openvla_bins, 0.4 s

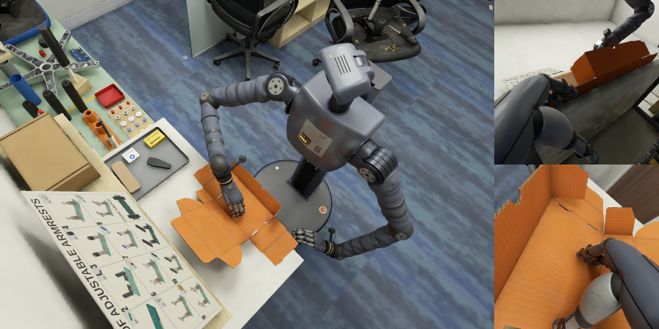R -52 163 1330, -7 47 88, 56 74 -36, 96, tips 16 -9 122, 21 105 125, 4 106 125, -13 107 122, -28 105 102. L 218 329 1366, -98 3 19, 16 66 74, 88, tips 15 4 125, 21 -98 126, 4 -101 125, -12 -98 121, -28 -98 106. Base. Camera 2015, 7 -45 -89

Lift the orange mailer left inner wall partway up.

128 128 128 128 128 128 254 128 128 128 128 128 128 128 128 128 128 128 128 128 128 128 113 130 103 129 127 129 214 128 128 127 128 131 127 128 133 128 128 132 128 128 130 130 128 128 128
